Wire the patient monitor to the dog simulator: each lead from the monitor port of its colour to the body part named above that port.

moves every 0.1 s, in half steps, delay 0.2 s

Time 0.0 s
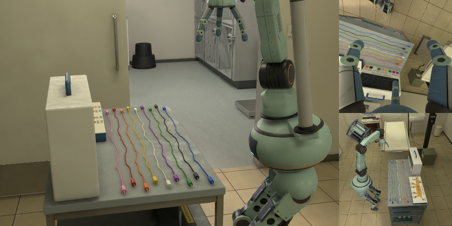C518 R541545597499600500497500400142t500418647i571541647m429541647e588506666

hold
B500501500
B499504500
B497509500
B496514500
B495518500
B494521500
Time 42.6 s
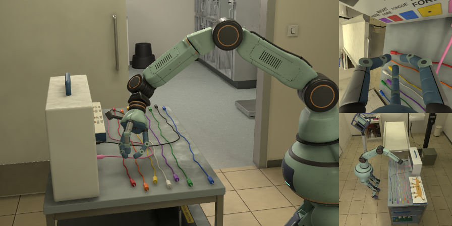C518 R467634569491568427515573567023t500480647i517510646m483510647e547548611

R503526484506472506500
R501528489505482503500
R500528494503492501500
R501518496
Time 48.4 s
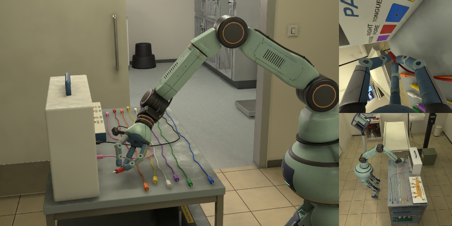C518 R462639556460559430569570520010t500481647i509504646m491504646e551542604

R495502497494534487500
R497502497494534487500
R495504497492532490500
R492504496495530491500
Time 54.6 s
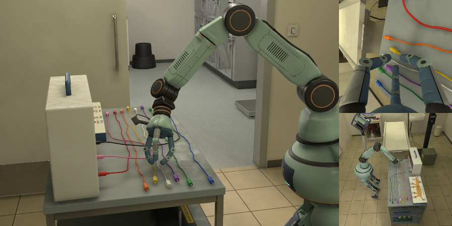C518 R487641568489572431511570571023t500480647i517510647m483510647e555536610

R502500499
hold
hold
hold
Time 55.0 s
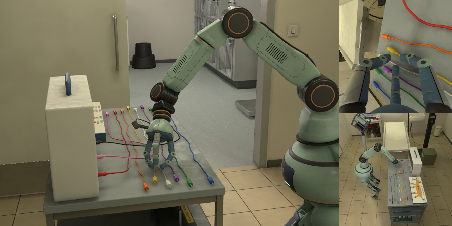C518 R487643568489572431511570571023t500480647i517510647m483510647e555536610

R495508485500496500500
R493516471500492500500
R493522466500492500500
R494524470500494500500
R495524478500496500500
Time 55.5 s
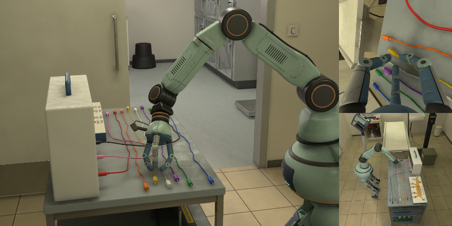C518 R486645564492572431508570571023t500480647i517510647m483510647e553539608

R498520488
R501512496
hold
Ri502504501
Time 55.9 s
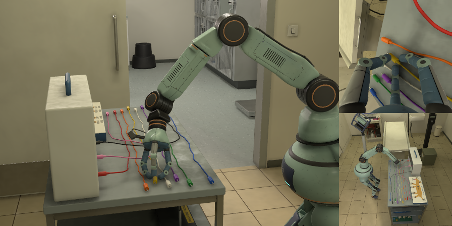C518 R486649560494572431506570571020t500480647i516507646m484507646e550542606

Ri502505501m499504502
hold
Ri490497500m510496500
R499506498i483494495m517494495
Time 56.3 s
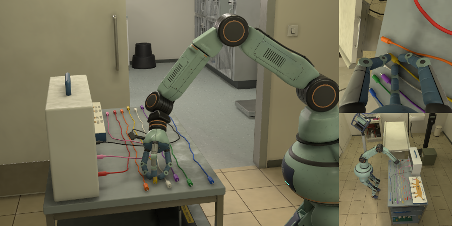C518 R486649560494572431506570571020t500480647i516507645m484507645e550542606

Rm519495493
Ri488496495m521494488
Rm523495485
hold
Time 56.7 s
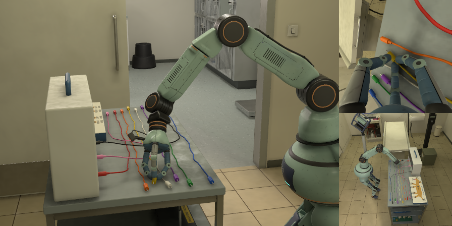C518 R486650560494572431506570571009t500480647i509503645m492503645e550543606

Ri486498493m519497487
hold
hold
hold
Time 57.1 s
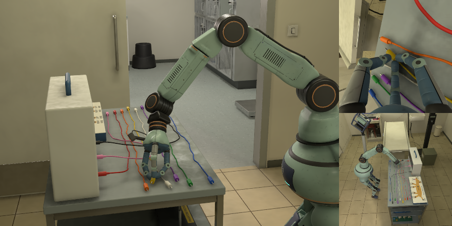C518 R486650560494572431506570571007t500481647i512501646m497500642e550543606

hold
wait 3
R501484502499502498500
R500466506499506498500
R502456508499516496500
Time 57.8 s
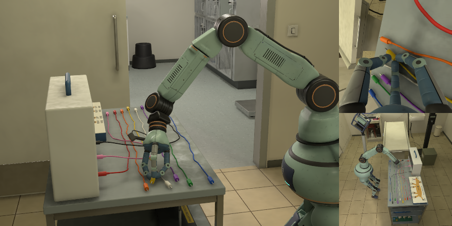C518 R486649560494572431507570571007t500481647i513501646m497501642e551542606

R502456508496522493500
R501474504496516495500
R500492500499506498500
hold
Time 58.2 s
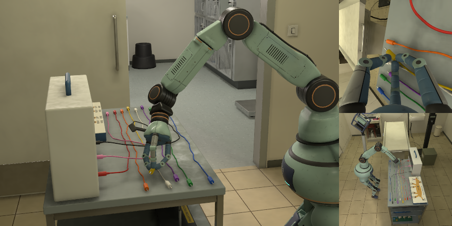C518 R486640562488571430517571568007t500481647i513501646m497501642e556536607

R500500500
hold
hold
R494500502499504498500
R489500506499510496500
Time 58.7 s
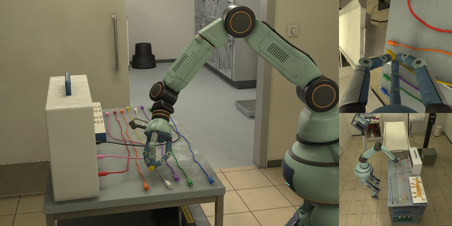C518 R486640562487571430518571568007t500481647i513501646m497501642e556535607

R481498513496518495500
R474498517496528493500
R470498518495532491500
R470496518494534489500
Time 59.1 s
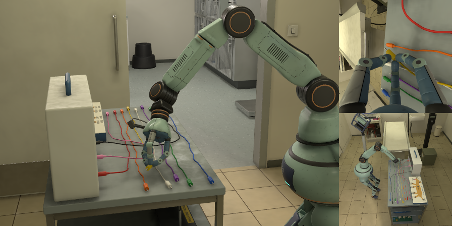C518 R483640564482570431528571565007t500481647i513501646m497501642e556536608

R470498518494534489500
R472498518495534491500
R471498516497534490500
R471496516497534490500
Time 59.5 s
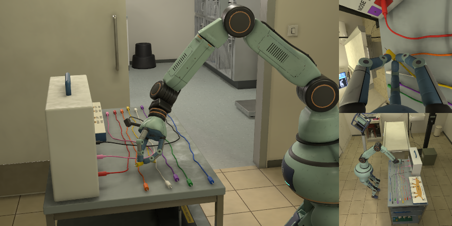C518 R476639568471569434548571552007t500481647i513501646m497501642e556535609

R471496516495534491500
R471496516494536489500
R470498516494536489500
R470498516495534491500
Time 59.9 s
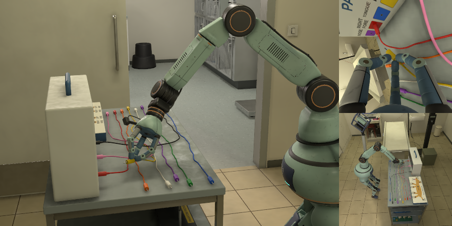C518 R468638572458569441567567532007t500481647i513501646m497501642e557535609

R468500513495534491500
R467502509495534491500
R466504507497532490500
R465506503497532490500
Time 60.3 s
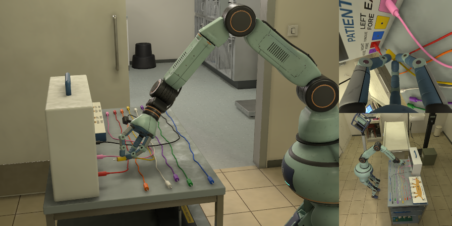C518 R462638575450570449576564513007t500481647i513501646m497501642e556535608

R466508499498524492500
R469510495499512496500
R478508497
hold
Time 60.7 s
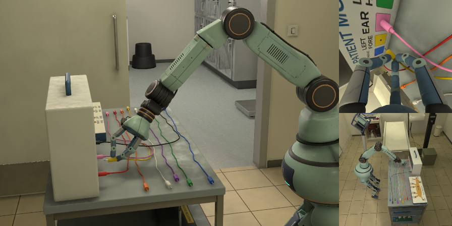C518 R455640575445572457581559496007t500481647i513501646m497501642e553538606

hold
hold
hold
hold
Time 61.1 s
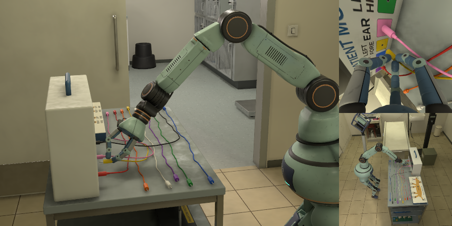C518 R453640575445572458581558495007t500481647i513501646m497501642e553539605

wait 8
R491502497499500496500
R482502497500500494500
R482502497501500496500
R487500498
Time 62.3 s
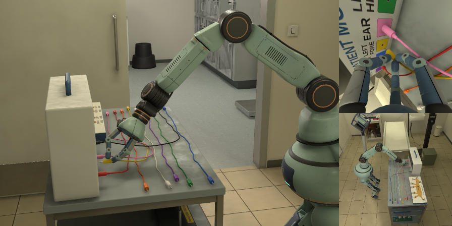C518 R451641575447573458582557495007t500481647i513501646m497501642e552541605

R489498497
R489498497
R491500497499504509500
R491500497497506516500
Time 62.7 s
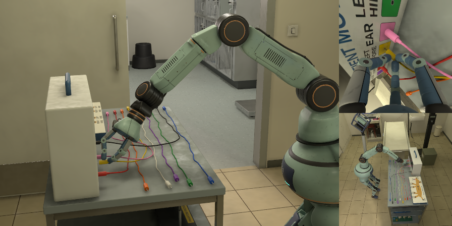C518 R449640574448574458583556495008t500481647i513501647m498501642e550543605

R493502498495508518500
R494502500495508518500
R489500499
R485498499499502504500
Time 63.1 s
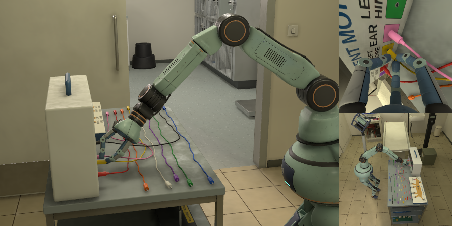C518 R447640574438567459576564490008t500481647i513503647m498503642e551542604

R480498498
R478498497i483494491m515492488
hold
R487498498i484494492m515493489
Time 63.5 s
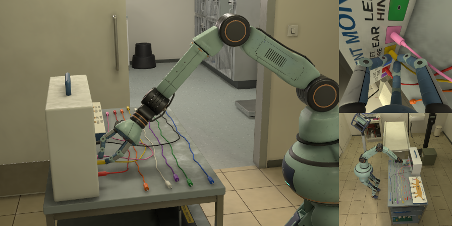C518 R445640574435565459574566488010t500481647i513505647m498505642e550543604

R487498498
R489498499
R498502501
R506506500
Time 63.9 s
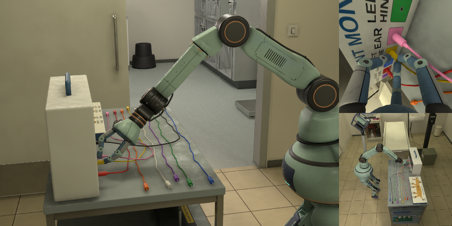C518 R445640574436565459574566488012t500481647i513506647m498507642e550543604

R506504500
hold
hold
hold
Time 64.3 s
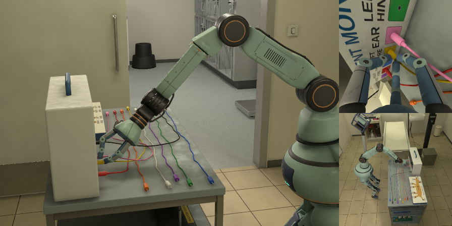C518 R446640574435564459574567488008t500481647i513502646m497503642e551542604

hold
R515490508500498500500i505508500m483509505
R528482514503494501500i506509500m480510506
R532478515504482505500i508511501m478511506
R531480511504472507500i504504501m491504502
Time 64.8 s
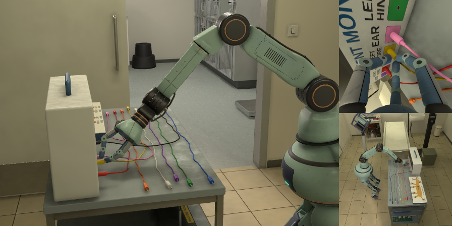C518 R449638575436564458573567490016t500481647i514507646m489507645e553539605

R530484507506466506500m501499500
R532486500506464506500i499498500
R532490494507464508500m504498499
R530492488507464508500i499499500
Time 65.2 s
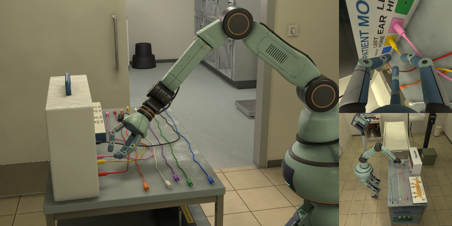C518 R457634576445563445569572513025t500480647i518510647m481510647e555536609

R528496482506464506500
R525498479506464506500
R523498480507464508500
R523498480507464508500
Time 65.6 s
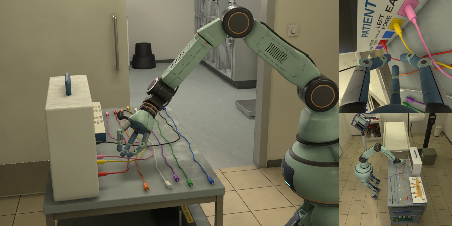C518 R463634572456564437559574532023t500480647i517510647m483510646e555536610

R525498479507464508500
R524498477507462508500
R524498477506464506500
R524498477506464506500
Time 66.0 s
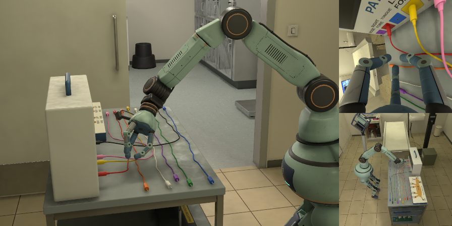C518 R468633568470565430543575551023t500480647i517510647m483510646e554538610

R524500475507464508500
R524502475507464508500
R522508476507464508500
R520514479506464506500
